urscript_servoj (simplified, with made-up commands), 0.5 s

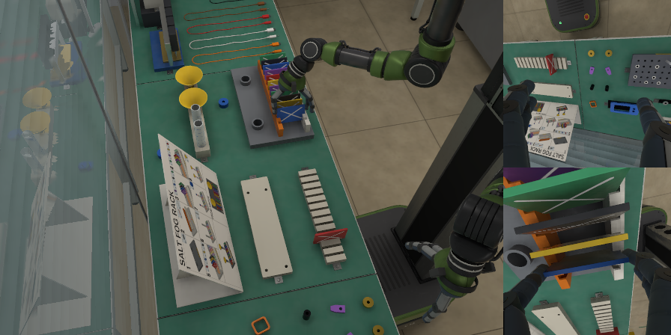R joints 47 -10 90 35 -57 136, 360 -412 93, 1 20 -98, -98 20 3, 102, tips 0 -58 145, 12 53 148, -12 69 147. L joints 24 -8 139 -16 -107 -132, 367 339 371, 10 -26 -96, 24 94 -23, 126, tips 0 75 145, 12 -74 147, -12 -74 147. Torso joints 842. Base. Camera 807 560 1299, -17 -54 -83, -95 30 0
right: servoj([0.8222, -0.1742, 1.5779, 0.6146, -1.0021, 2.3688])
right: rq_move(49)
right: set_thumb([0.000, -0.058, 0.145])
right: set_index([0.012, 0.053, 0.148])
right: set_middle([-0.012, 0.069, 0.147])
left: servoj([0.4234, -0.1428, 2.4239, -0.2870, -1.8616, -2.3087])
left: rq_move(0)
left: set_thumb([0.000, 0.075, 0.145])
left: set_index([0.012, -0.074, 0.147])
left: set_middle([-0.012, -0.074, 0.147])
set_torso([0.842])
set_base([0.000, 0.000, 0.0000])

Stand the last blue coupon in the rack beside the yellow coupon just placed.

right: rq_move(2)
right: set_thumb([0.000, -0.074, 0.144])
right: set_index([0.012, 0.069, 0.146])
